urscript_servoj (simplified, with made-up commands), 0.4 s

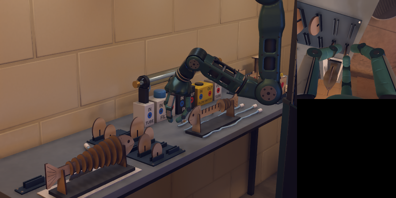R joints 23 -10 129 -21 -83 -134, 352 -138 136, 19 6 -98, -36 93 -1, 22, tips 0 -20 153, 16 9 152, -16 9 152. Torso joints 833. Base. Camera 781 1484 711, -20 -94 -29, -98 20 0
servoj([0.4043, -0.1734, 2.2519, -0.3714, -1.4446, -2.3420])
rq_move(217)
set_thumb([0.000, -0.020, 0.153])
set_index([0.016, 0.009, 0.152])
set_middle([-0.016, 0.009, 0.152])
set_torso([0.833])
set_base([0.000, 0.000, 0.0000])

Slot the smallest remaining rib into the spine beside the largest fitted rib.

servoj([0.1676, -0.0586, 2.0866, -0.3739, -1.4128, -2.3486])
rq_move(216)
set_base([0.000, 0.000, -0.0002])
